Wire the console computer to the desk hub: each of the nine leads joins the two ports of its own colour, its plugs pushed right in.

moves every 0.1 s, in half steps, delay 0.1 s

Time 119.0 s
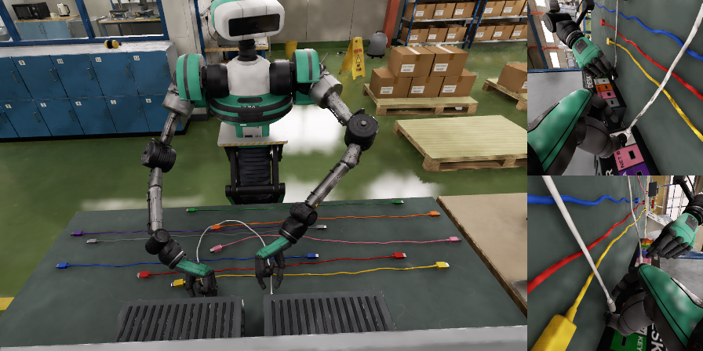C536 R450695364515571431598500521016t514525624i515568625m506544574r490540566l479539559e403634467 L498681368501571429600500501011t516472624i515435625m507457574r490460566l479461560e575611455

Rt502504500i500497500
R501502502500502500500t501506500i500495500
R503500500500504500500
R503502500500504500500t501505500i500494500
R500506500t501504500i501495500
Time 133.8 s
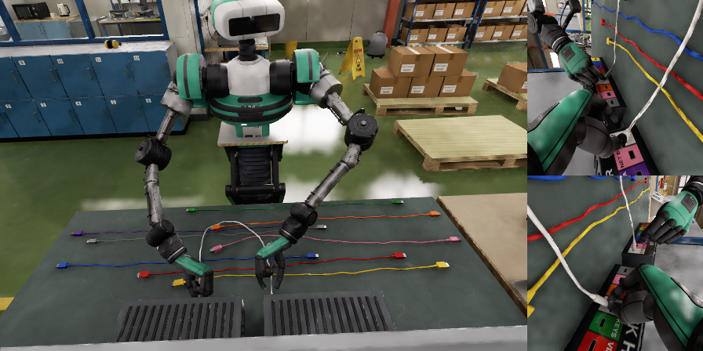C536 R449686358502569428599506508000t513545623i517552625m506543571r490540563l479539557e399631465 L498682368501571429600500501011t516472624i515435625m507457574r490460566l479461560e575610455

R497496497t505518492i503480490m500500497r500500497
R499494498t505517493i504481491m500500497l500500498
R499494498t504516493i503482492m500500497r500500497l500500498
R499492498t504514494i503484493m500500497l500500498
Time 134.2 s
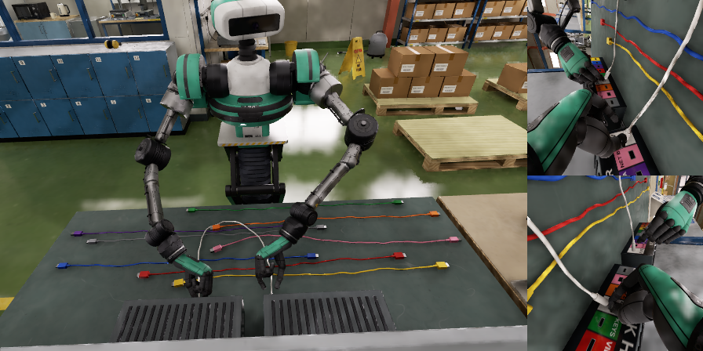C536 R449686358501569428599506508000t513544623i517552625m506543568r490540561l479539555e399631465 L498681368501571429600500501011t516472624i515435625m507457574r490460566l479461560e575610455

R500488500t504515494i503483493m500500497r500501497l500501498
R501488502t503514494i503484493m500500497l500501498
R501492502m500501498r500501498
Rt503511496i500488495m500501498r500501498l500501498
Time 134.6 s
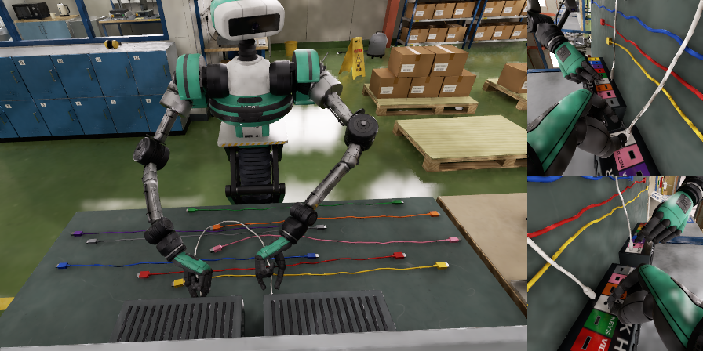C536 R449684358501569428599506508000t513544623i519552625m506543564r490541558l478540552e398630466 L498681368501571429600500501011t516472624i515435625m507457574r490460566l479461560e575610455

Rt502501500i499497499m500501497r500501497l500501498
Rt502499500i499499500m500501500r500502499l500501500
R500500503i500499499m500500502r500501501l500500501
R499498511500502497500t501497500i500502500m500499505r500500503l501499502
R500496521502506496500t501491500i499509500m500500506r500498507l501498505
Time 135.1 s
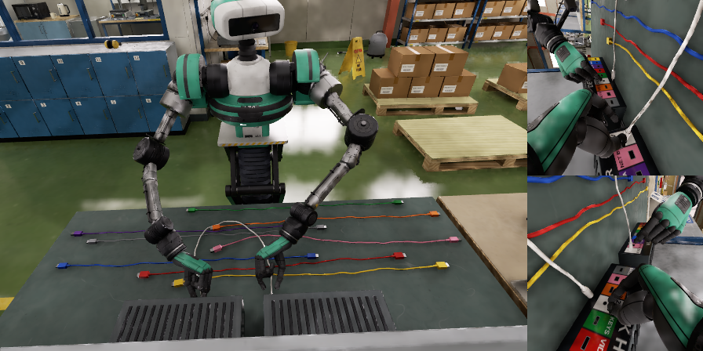C536 R449683358501569428599506508000t514541624i517553625m506545563r490543556l478541551e398630466 L498682368501571429600500501011t516472624i515435625m507457574r490460566l479461560e575610455

R500496528500508494500t500487501i498513501m500499506r500499505l501498507
R502496530500506494500r500499507
R500496528502506493500t500494500m500500502l500500503
R501496523i499502500m500500502r500499503l500500502
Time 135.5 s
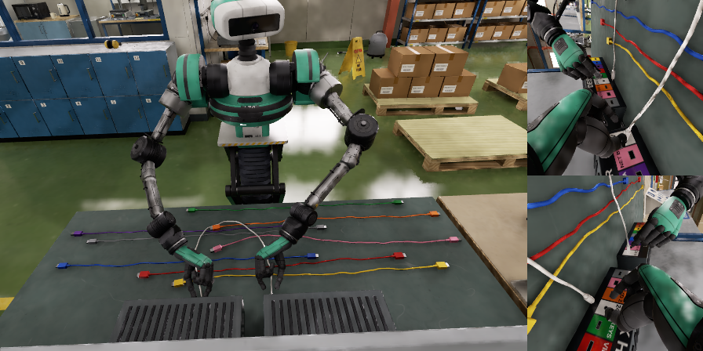C536 R449683364501570428600502503010t514529624i516565626m506543570r490541564l479539558e392631472 L498681368501571429600500500011t516472624i515435625m507457574r490460566l479461560e575610455

R502498514500502497500m500500502
Rm500500502
Rm500500502
Rm500500502
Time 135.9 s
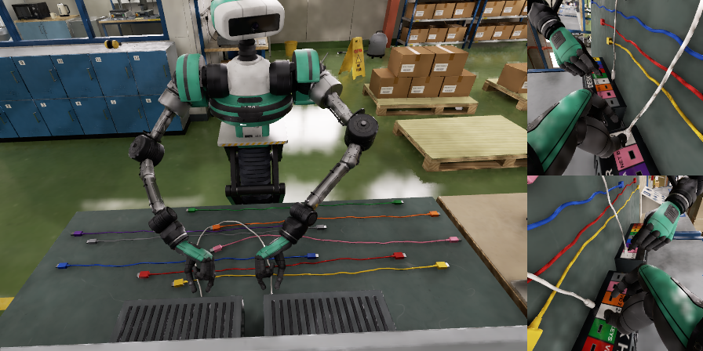C536 R449682367501570429600500501012t515528624i515567626m506544573r490540566l479539559e391632473 L498681368501571429600500501011t516472624i515435625m507457574r490460566l479461560e575610455

R500502500t500497501i500503500
R499512496501492502500
R497522490501484502500
R497530484502478499500
R497534484502476499500
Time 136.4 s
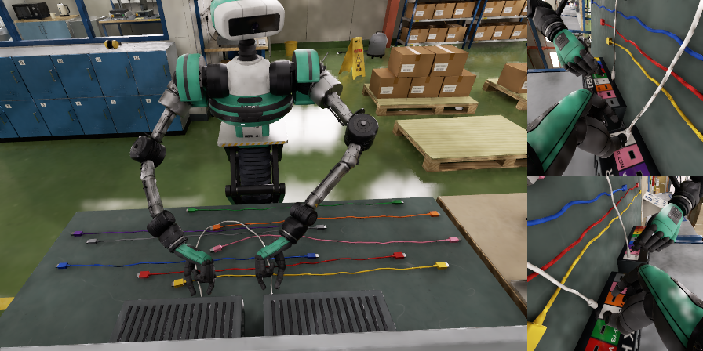C536 R449685366504571429600501507016t514525625i515569626m506544574r490540566l479539559e393632472 L498681368501571429600500501011t516472624i515435625m507457574r490460566l479461560e575610455

R498534486500478500500
R498534488500482500500
R499530493500490500500
R500524500
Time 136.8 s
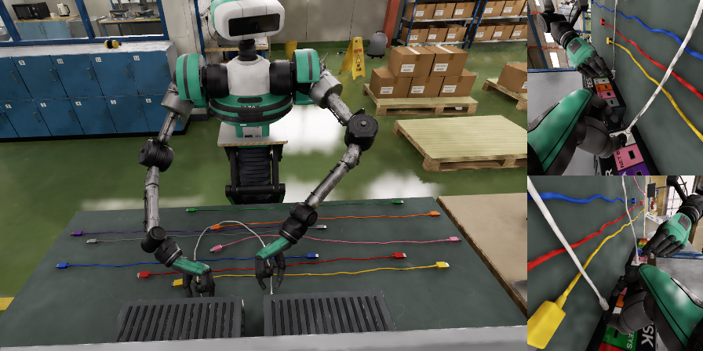C536 R449693362517571432597500524017t514525625i515569626m506544574r490540566l479539559e404633465 L498682368501571429600500501011t516472624i515435625m507457574r490460566l479461560e575610455

R500514503
hold
Rt502500500
Ri500501499
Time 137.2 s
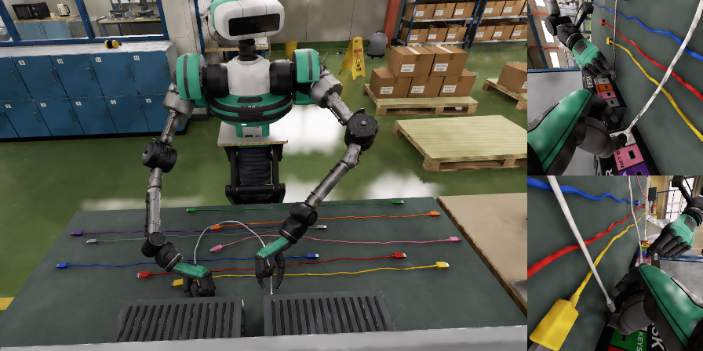C536 R449695362517571432597500524017t514525625i515569626m506544574r490540566l479539559e405633465 L498681368501571429600500501011t516472624i515435625m507457574r490460566l479461560e575610455

Rt502505500i501496500
R498502501t502506500i501494500
R498500501500502500500t502507500i501495500
R498504501t501506500i501492500
R500506500t501505500i501493500
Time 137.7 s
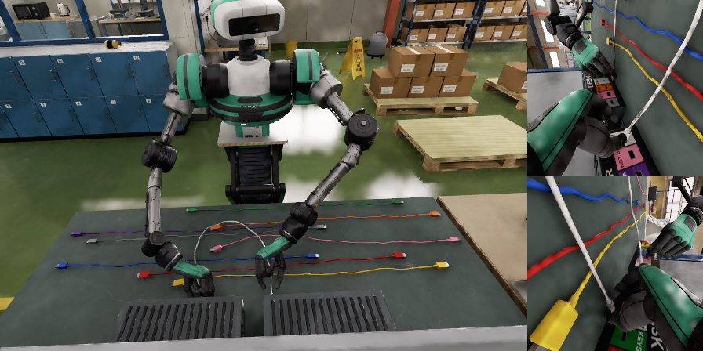C536 R449695362517571431597500524009t514530625i515566626m506544574r490540566l479539559e404633465 L498681368501571429600500501011t516472624i515435625m507457574r490460566l479461560e575610455

R498508501t501506500i501493500
R497508500t501506499i501491499
Rt500506500i501490499
Rt501505500i502489499
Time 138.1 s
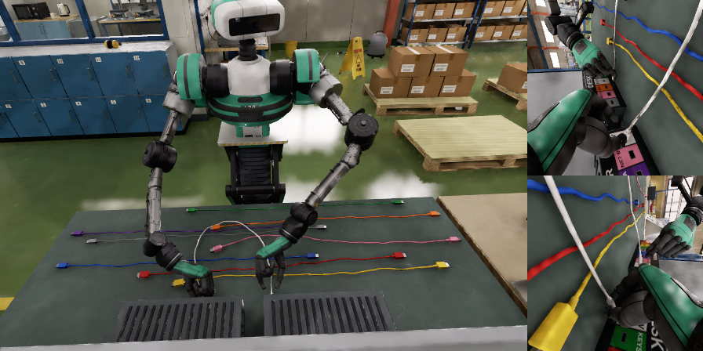C536 R449695363517570431597499524001t515536625i515561627m506544574r490540566l479539559e404633465 L498681368501570429600500501011t516472624i515435625m507457574r490460566l479461560e575610455

Rt501504498i502491497
Rt502511496i503485495m500500497r500500498l500501498
Rt503516493i504480492r500500497l501500497
Rt502516494i504480492m500500497l501500497
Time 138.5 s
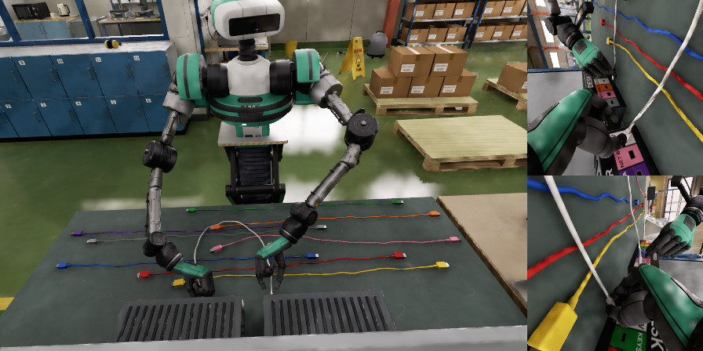C536 R449695362517570431597499524000t515538624i516560627m506544572r490540564l479539558e404633465 L498681368501571429600500501011t516472624i515435625m507457574r490460566l479461560e575610455

Rt502517494i504478492m500500497r500500497l501501498
Rm500500497r500500497l500500498
Rt501516494m500500497l500500498
Rt503516494i498479491m500500497r500500497l500500498
